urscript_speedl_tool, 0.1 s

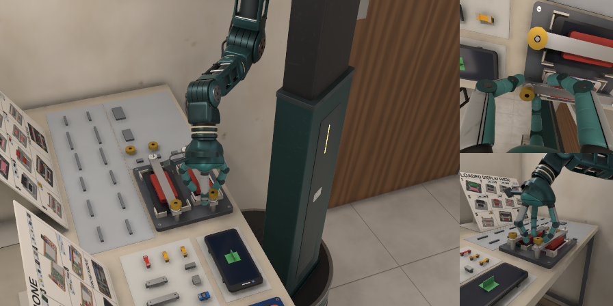R -33 960 1029, 0 100 -1, -5 1 100, 45, tips 0 -32 153, 26 15 152, -26 15 152. Base. Camera 1030, 2 63 77, 100 -3 0

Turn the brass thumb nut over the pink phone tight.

speedl(in_tool([-0.142, -0.080, -0.001, 0.00, 0.00, -0.16]), a=5)
rq_move(181)
set_thumb([0.000, 0.000, 0.000])
set_index([0.000, 0.000, 0.000])
set_middle([0.000, 0.000, 0.000])
set_base([0.000, 0.000, 0.00])
